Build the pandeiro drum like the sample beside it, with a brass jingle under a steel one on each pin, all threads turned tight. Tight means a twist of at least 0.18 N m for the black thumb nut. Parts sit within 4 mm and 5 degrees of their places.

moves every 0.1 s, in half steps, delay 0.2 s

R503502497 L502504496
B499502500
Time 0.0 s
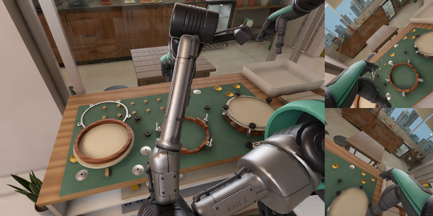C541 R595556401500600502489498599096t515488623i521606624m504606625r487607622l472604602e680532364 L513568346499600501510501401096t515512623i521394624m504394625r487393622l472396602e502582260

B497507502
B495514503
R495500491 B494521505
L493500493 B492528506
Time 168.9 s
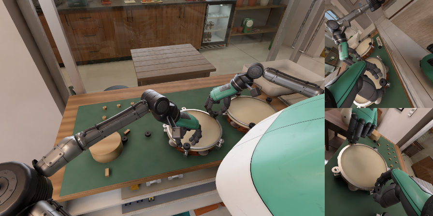C541 R556622384500600501405500532018t515530624i523563625m506564625r490541561l478540555e649584324 L518618340499600500416499446031t515476624i524430625m506430625r490460564l478460556e433576271

R499504499500608500500t502517495i499493498l500500499 L503502497500394500500e533456540
R499504501500612500500 L503502497500388500500l500500502
R499504501501616499500t502519494i499492498m499490496r499501498l500501498 L504500499501382501500
R499504501501618499500e398480551 L504502499501382501500e587456591
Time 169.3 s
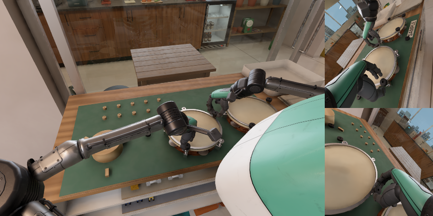C541 R555622384500600500452500588017t515531624i523562625m506564625r490542559l478541553e646578325 L518618340500600500474500404031t515476624i524430625m506430625r490460566l478460558e438567274

R499504501501588499500t502521493m500489496 L504502499501412501500l501501501
R500504500501544499500
L503500497499488501500
R501504499499502499500t504522493r500500499l501500499
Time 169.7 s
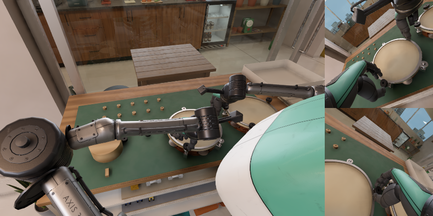C541 R555622384499600501517499599016t514530624i523561625m506563625r490543557l478542552e635574330 L519618340500600502541502409031t515476624i524430625m506430625r490460566l479461560e449559286

hold
Rt503515496i499495498m499493497 L503508497t500497500i500504500m500504500
R501502499t500504499i500499499m500498499r500500501l500500501 L504522496496500498500t500492500i500510500m500509500
R501498499t500499500i500501500m500501500r500500501 L507532496t500499500i500501500m500501500
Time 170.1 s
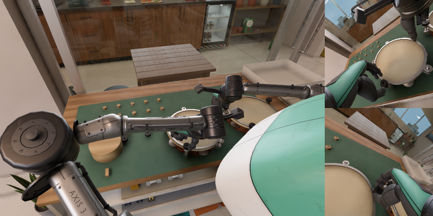C541 R555622384500600502519498598016t514530624i523561625m507563625r490543556l478542551e634573330 L519618340499600501542502409031t515476624i524430625m506430625r490460566l479461560e450559286

R501486499t500499500i500502500m500502500 L506524498t501492499i499504499m500503499r500500498l500500499
R500476497497486500500t500499500i500502500m500502500 L504510496499514499500t501486496i498506498m500505497r500500497l500500497
R500480494496446501500t500499499i500503500m500503500 L502502496499556499500t502480494i498510497m500510497r500500497l501500497e455530470
R502492493494406500500t500496500i500506501m500505500r500500502l500499501 L499502496499596499500t502480494m500509497r500500497
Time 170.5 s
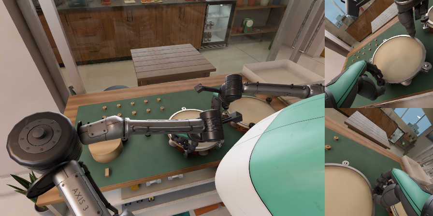C541 R555620385500600501518499598021t514527625i524562624m507565625r490543557l478542552e635573330 L519622340500600499542500409021t515471624i524436625m506435625r490460565l479461559e450561287

R505500493496386501500i500506501r500500503l501498503e552536480 L499502496500614497500t501484495m500508497r500500497l501499497
R505500493497384503500t501497500r500500504l500499502e536536487 L499502496500616497500t500482494i499509497m499509496r500500497
R504500496498390504500t501499500i500502500r500498506l501498503e514536498 L499500499500610497500r500500497l500500498
R504498496501396504500i500501500l501498503 L499500499502604496500r500500497l500500498
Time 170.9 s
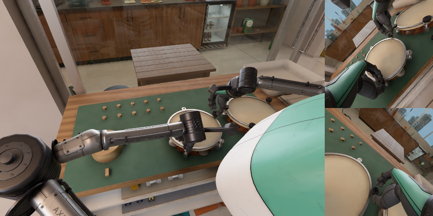C541 R555618384501600498457502590030t514524624i524568625m507570625r490542559l478540554e647577324 L519623340500600498480498402017t517468624i523437625m506436624r490460561l479461555e436570274

R504500496500398506500i500501500 L499500499502600496500l500500498
R504500496498398504500r500500502 L499500499500600497500
R503500495497396503500l500500501 L499502501500604497500t499482493r499499498l500499498e523550559
R503500495500390503500r500500501 L499502501499612496500
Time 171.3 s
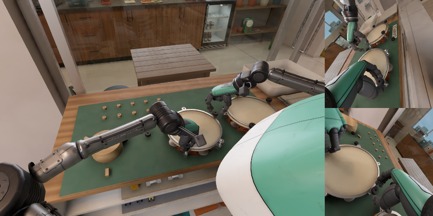C541 R556618384501600499412501548031t515523624i524570625m507570625r490540564l479538557e649582324 L519623340499600499426499433017t517468624i523437625m505436624r491460559l479460553e433576271

R502500496500382503500l500501501 L500500500499618496500
R502502496498380504500e358506557 L501500499497622497500t498482494r500498499l500499499e572530602
R500502494497396503500l500501501 L501500499499606499500
R502500493499438501500l500500501 L503500497499562499500
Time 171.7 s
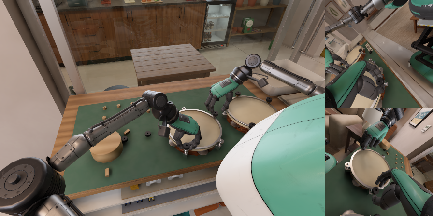C541 R557618384500600499407500464032t515523624i524570625m507570625r490541566l478538558e632586333 L518623340499600500401499512017t517468623i523437625m505436624r490459557l479459551e440584285

L503500497499522499500
L503500497500504500500
R502502493
R502504493501500499500t500501500i500498500m500498500 Lt498485495i499508498m500508498r500499500
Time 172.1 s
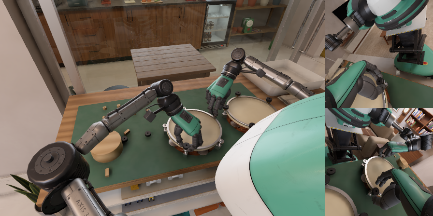C541 R557618383499600498426498433032t515523624i524570625m507570625r490540566l478539559e624586335 L518623341500600499412501548017t517468623i523437625m505436624r490458556l478459551e445585291

R500514494504500499500t500507500i500493500m500493500 Lt499493498i500503499m500503499
R502528496504500499500t500506500i500494500m500495500 L503498497t500501500i500499500m500499500r500501500
R503528497504500499500t501508499i500497499m499497499r500500499 L503486497t500501500r500501500
R502516496501504499500t500501500i500497500m500499500r500499500 L501472499500496500500t500501500i500498500m500498500
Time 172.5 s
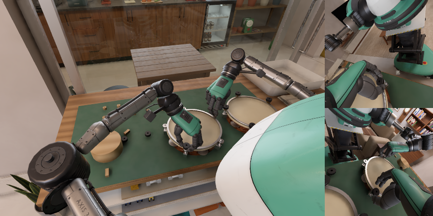C541 R557619383500600500426500432024t515527624i524566625m507566625r490540566l478539559e625586335 L518623341500600499412500548018t517469624i524437625m505436625r490457556l478459551e445585291

R502506496501538499500t500498500i500496500m500499500 L500472497500462500500t500501500i500498500m500498500e495490494
R500504497501582499500m500499500r500500501e545506487 L500484497501418501500t500504500i500497500m500497500e468488461
R503502497503612500500t500503499i500499499m500498499 L500496494501388501500t499505500i500496500m500497500r500502503l500501503e457486442
R501498499504622502500t501513497i499496498m499493497r500501498l501501498 L500498494503382500500r500501506l501503504
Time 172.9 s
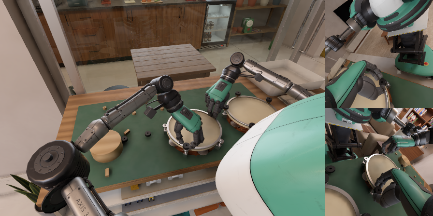C541 R556622383501600500421501439020t515529624i524563625m507566626r490540566l478539559e627587335 L519619341500600499409500541022t517471624i524435625m505434625r490458556l478459551e444583289

R500498497504618502500t502521494i498492497m499489496r500500497 L500500494503384500500t499503500m501498500r500501505l501502506
R499500499503612503500t502520493i498491497m499487495r500500497l501501497 L502502496500390500500m501499501l500501503
R499500499503608503500i498490497r500500497 L504500496500394500500i500499501r500500502l500500502e499472490
R500500500503606500500m500487495r500500497l501500498e496476501 L504500496500396500500r500500502l500500502
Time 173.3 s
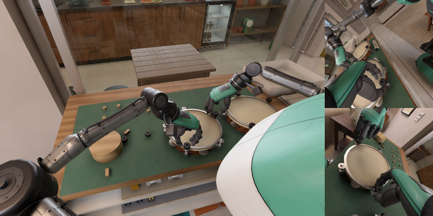C541 R556623383502600501402502522016t516533623i523561625m506567626r490540564l479540557e648584325 L518618340499600500410499456030t516476624i524431625m506430625r490460561l479461556e433578272

R500500500501606501500t500517494i499490497r500500497l500500498 L504500496501394501500
R500500500503610500500r500500497l500500498 L504498496501392501500r500500502
R499502499503614500500e431476540 L507502496500388500500r500500502l500500502e557454570
R499502499503618500500i498491497r500501497l500501498 L506502498500382500500r500500502e576450582
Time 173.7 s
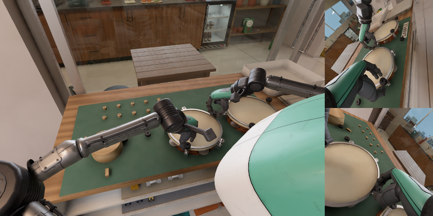C541 R556622384501600500442500582015t516533623i524561625m506566625r490540561l479540555e648579324 L519618340499600500463500407032t516476624i524430626m506430626r490460564l478461558e436570274

R497500500503608500500 L506500498501390501500
R499500499503570500500 L504500496501430501500
R500500497500528500500r500501498l500501498 L504502496500472503500
R502500496
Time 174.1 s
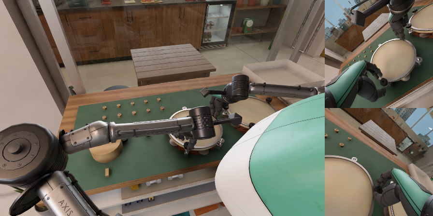C541 R555622384501600501514499599015t516533623i523561625m506566625r490541558l478541552e635574330 L519618341500600501536501407032t516476624i524430626m506430626r490460566l478461560e449560286

hold
Rr499502499
L502500496
hold
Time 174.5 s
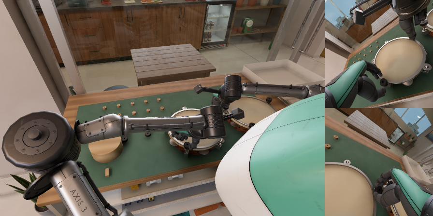C541 R555622384501600501519499598015t515533623i523561625m506566626r490543556l478542551e634574330 L519618341499600500541501409032t516476624i524430626m506430626r490460566l478461560e450560287

L500498494
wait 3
Rt500513496i499494498m500491497 L506516498499500499500t499498501i500505500m500504500
R502496496t500504499i500498499m500497499 L509530498t499493501i500507500m500506500
R502484496t500499500i500501500m500501500 L507528499499500499500t500490500i500507499
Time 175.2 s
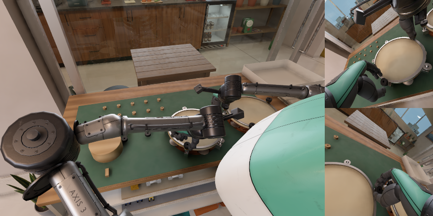C541 R555622384501600501519499598015t515533623i523561625m506566626r490543556l478542551e634574330 L519618340499600500541501409032t516476624i524430626m506430626r490460566l478461560e450560287

R502472496500494500500t500499500i500501500m500501500 L504512496499508499500t500495500i500502500m500506500
R502474496499454501500t500499500i500502500m500502500 L503502495500546497500t500498500m500501500e466524477
R503488495497410503500t500498500i500503500m500503500 L502502493500588497500t501493498i499506499m500505498r500500499l501500499
R506498495497388503500t500494500i500507500m500504499r500498504l500499504e559534477 L499502493501612499500t501484495i499511497m499509496r500500497l501500497
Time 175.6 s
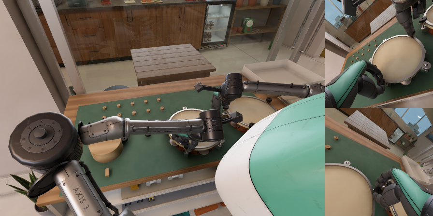C541 R555619384501600501515499599018t515531624i524562625m507568626r490543556l478542551e636573329 L520622341500600499537499407021t515470625i524435626m506435626r490460566l478461560e448562286

R507502496500384503500t500493500m500502499r500499503l500499503e538536485 L499502496501616499500t501478492i498514495m499513494
R506498498500390503500i500505501r500498507l501498506e516534497 L497500497501610499500t501480492r500500497
R504496496500394503500r500499504l500500503 L497500497500604497500r500500497l501499497
R504500496500398503500r500500504l500501503 L496500496500602497500
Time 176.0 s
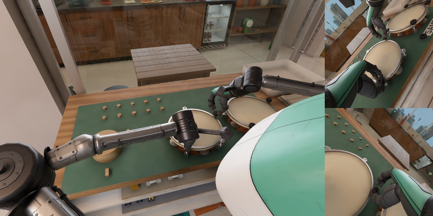C541 R556618384501600499444501583029t515525624i524568625m507571625r490542559l478541554e649579323 L520623341500600499464499407017t516468624i524436626m506436625r490460563l479461557e435572273

R503500497500398503500t500499501r500500502l500500502 L497500497502602496500r500500497e505552530
R504500496500398503500r500500502 L497500497502602496500t500481493r500500497l500500498
R504498496500390503500r500500502 L497500497500608497500
R506502495499384501500r500500502l501500501 L500500497499616499500
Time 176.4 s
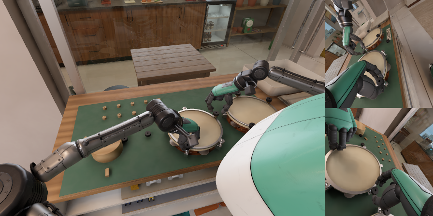C541 R557618384501600500406501535032t515524624i524570626m507571625r490541563l478541557e648583324 L519623340499600500417499444017t516468624i524437625m506436625r491460560l480460554e433578272

R503500495499380501500l501500501e363508560 L501500499499622499500r499499498l500499498
R503500492499390501500r500499501 L500500497500612497500
R503500492500428500500l500499501 L502500496500570497500e556512566
hold
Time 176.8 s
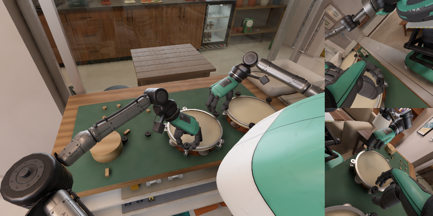C541 R558618384500600500414500450032t515523625i524570626m507571625r490541566l479540559e629586334 L519623341500600499404500529017t515468624i524437625m506436625r490459557l479460552e443586288

L500498494501504501500t500482494i499509497m500509496r500498499l500499499
Lt500486496i499507498m500507497
R502500496500500500500l501500500 Lt501483495i499508498m500509497
R500500494 L500500497t501486496i499507498m500508497
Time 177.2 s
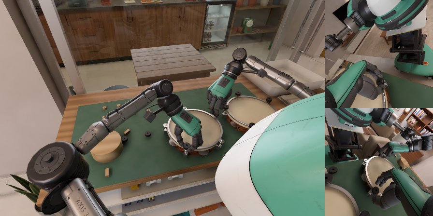C541 R558618384500600500426500432032t515523625i524570626m507571625r490540566l478539560e625585335 L519623340501600500412501548017t514469624i524437625m506436625r490458556l478459551e445585290

R500506492t500505500i500494500m500496501 Lt500491498i499504499m500505498
R500522492t500511500m500491501 L500498497t500499500i500501500m500501500
R500530494t500506500i500494500m500489500 L500492497t500501500i500499500m500499500
R500522494t500505500i500493500m500494500 L500478497t500501500i500499500m500499500
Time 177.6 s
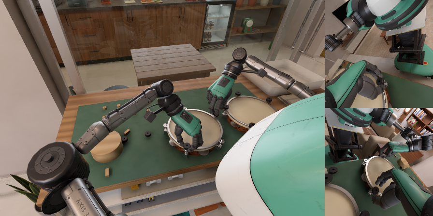C541 R558619383500600500426500432027t515526625i524567626m507569626r490540566l479539560e625586335 L519623341501600500412501548018t514469624i524437625m506436625r490457556l478458550e445585290

R503514497500518497500t500502499i500498499m499498499 L500472497500482500500t500502499i500498499m500498499
R504512499500562497500t500508497i499497498m499495497r500500498l500500499e524508494 L503480500501440501500t500503499i500497499m500498499
R503508500501600499500t501510497m499494497r500500497l500500498e562506480 L503492500501402504500t500505500i500495500m500496500r500502502l500501502e463490455
R501504499503620500500i499496499m500493498l500500497e571502472 L503498497501384501500r500501504l500502505e459484442
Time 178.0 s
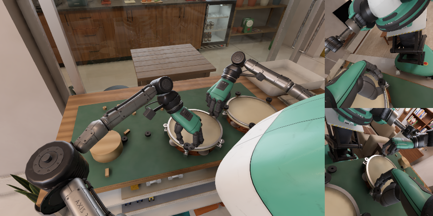C541 R557621383500600500424500435018t515530625i524562626m507565626r490540566l479539560e626587335 L518619340501600500411501545021t514471624i524436625m506434625r490457556l478458550e444584290

R500504500503620500500t500509498i499495499m500492498r500500497 L502498496503382500500t501503501i500497501r500503505l500501504
R500506500503614500500t500510497i499494498m500491497r500500497l501501498 L502500496501386499500m501499500r500501506l501501506
R500506503500610500500t499511497l501501498e519480486 L503502497501392499500
R500506503500608500500t499513496i499494499m499491497r500501498l501501498 L504502499501396499500t500501500r500499503l501501504
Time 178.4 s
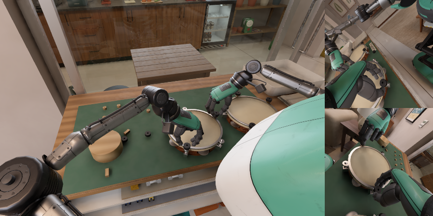C541 R557622383501600500401501512017t516532624i523562625m507565626r490540563l479539557e647586325 L519618340499600500407499464031t515476624i524430626m506430625r490460560l478460555e434578274

R500506503501608499500t499515495i499494499r500501498l500501498 L504500499500396500500r500500502
R501506501501610499500 L506500498500392500500r500500502e533458540
R500508503501612499500t500517495i499493498m500491497r500501498l500501498 L506502500501388501500
R501508504501616499500t500518494m500490496r500501498e419478545 L506502500501384501500
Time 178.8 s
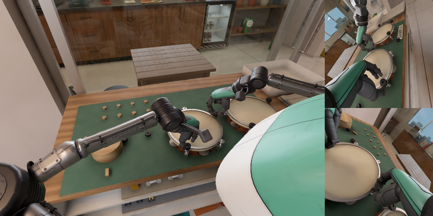C541 R556622383501600500428501569016t516532624i523561625m506564625r490541560l479540554e650581323 L519618340500600500446500416032t515477624i524430626m507430625r490460564l479461559e434574272

R501506504501620499500t500519493e399474549 L506502500500382500500
R500506503503594497500t500521493i499493498r500501498l500500499 L506500500501410501500
R501506501503550497500t500523492m499490496l500500499 L504500499500454503500
hold
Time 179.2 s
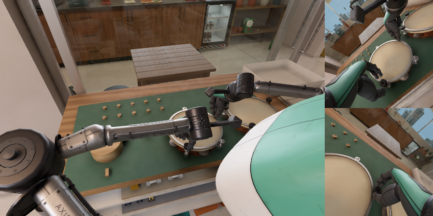C541 R556622384499600499498501600016t516531624i523560625m506564625r490542558l479541553e640575328 L520618341501600501522500402032t515477624i524430626m507430625r490460566l479461559e445563283

L503502497499498501500
hold
hold
hold
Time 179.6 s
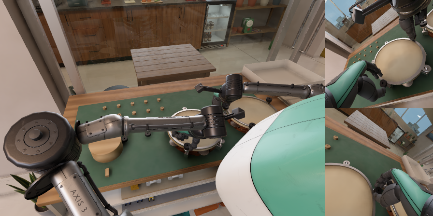C541 R555622384500600501519499598015t515531624i523560625m506564625r490542557l478541552e635573330 L520618341499600501541501409032t515477624i524430626m507430625r490460566l479461559e450560287

hold
L504502499
hold
L503502500
L503502500
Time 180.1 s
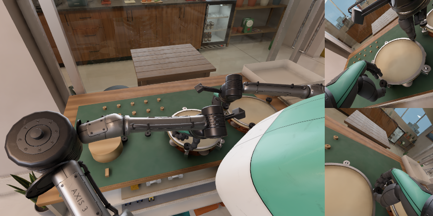C541 R555622384500600501519499598015t515531624i523560625m506564625r490542557l478541552e634573330 L520618341499600501541501409032t515477624i524430626m507430625r490460566l479461559e451560288

hold
hold
R503504500t501516495i499496498m500493497r500501499 L502516496499500499500t500497500i500505500m500503500
R503502500t500505499i500499500m500498500r500500499 L502530493497500497500t500491500i500506500m500509500
R503492500t500499500i500501500m500501500r500499500 L502526493t500489500i500507500m500510500
